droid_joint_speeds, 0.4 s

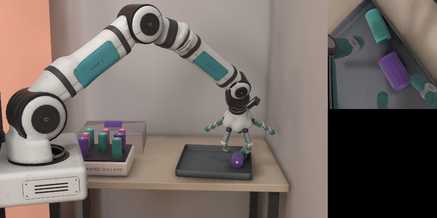R joints -20 48 76 34 37 113, 725 338 89, 23 45 -86, -40 -77 -50, 87, tips 0 -52 147, 113 -36 129, 30 42 147, -30 42 146, -112 -36 130. Torso joints 633. Base. Camera 84 -1135 554, 24 95 -22, 97 -25 0

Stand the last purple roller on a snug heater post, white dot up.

[0.00, 0.08, 0.00, 0.06, -0.06, -0.08, 0.45, 0.000, 0.000, 0.000, 0.000, 0.000, 0.000, 0.000, 0.000, 0.000, 0.000, 0.000, 0.000, 0.000, 0.000, 0.000, 0.000, 0.000, 0.000, 0.000]
